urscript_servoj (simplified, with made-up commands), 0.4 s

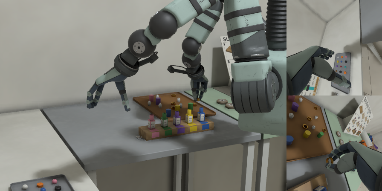R joints 143 13 9 126 54 -15 82, 378 -362 900, 1 0 -100, -13 -99 0, 14, tips 12 25 104, 20 51 105, 5 52 105, -8 36 48. L joints 170 -13 -36 129 -34 -11 -11, 432 288 1054, 0 0 -100, -100 0 0, 81, tips 13 10 103, 18 -89 104, 3 -89 105, -11 -90 102. Torso joints 680. Base. Camera -109 1373 1444, 36 -89 -29, -92 -38 0
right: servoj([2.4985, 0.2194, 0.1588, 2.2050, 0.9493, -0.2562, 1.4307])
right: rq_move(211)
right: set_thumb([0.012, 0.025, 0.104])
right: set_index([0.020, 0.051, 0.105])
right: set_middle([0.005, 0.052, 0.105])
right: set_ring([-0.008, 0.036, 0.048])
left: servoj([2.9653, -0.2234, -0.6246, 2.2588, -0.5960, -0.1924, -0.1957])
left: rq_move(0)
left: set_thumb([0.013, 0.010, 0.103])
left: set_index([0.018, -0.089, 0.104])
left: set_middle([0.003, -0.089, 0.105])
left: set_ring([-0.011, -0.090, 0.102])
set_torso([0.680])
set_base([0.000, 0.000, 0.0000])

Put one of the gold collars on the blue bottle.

right: servoj([2.5357, 0.1242, 0.3412, 2.3637, 0.9520, -0.3453, 1.6878])
right: rq_move(255)
right: set_thumb([0.013, 0.035, 0.101])
right: set_index([0.019, 0.047, 0.104])
right: set_middle([0.005, 0.047, 0.103])
right: set_ring([-0.008, 0.036, 0.047])
left: servoj([2.9641, -0.2233, -0.6237, 2.2576, -0.5958, -0.1919, -0.1946])
set_base([0.000, 0.000, 0.0003])
